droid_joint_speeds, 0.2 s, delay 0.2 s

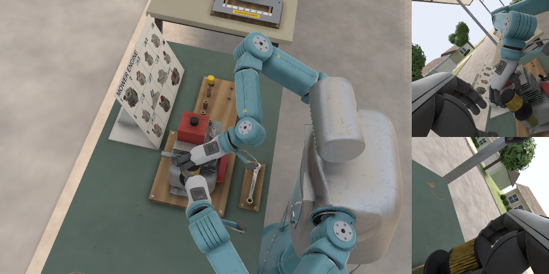R joints 129 11 -96 115 58 -80 76, 506 48 1007, 35 -12 -93, 83 50 25, 47, tips 15 14 125, 21 76 126, 4 76 125. L joints 116 67 -67 105 128 -69 -23, 479 212 1128, 12 -32 -94, -35 87 -34, 41, tips 15 -19 125, 21 -74 126, 4 -74 125. Torso joints 187. Base. Camera 459 779 2169, 1 -59 -81, -99 -14 9

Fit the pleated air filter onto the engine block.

[-0.01, 0.00, 0.00, -0.02, 0.02, 0.01, -0.02, 0.67, 0.000, 0.000, 0.000, 0.000, 0.000, 0.000, 0.000, 0.000, 0.000, 0.00, 0.00, 0.00, 0.00, 0.00, 0.00, 0.00, 0.58, 0.000, 0.000, 0.000, 0.000, 0.000, 0.000, 0.000, 0.000, 0.000, 0.000, 0.000, 0.000, 0.00]
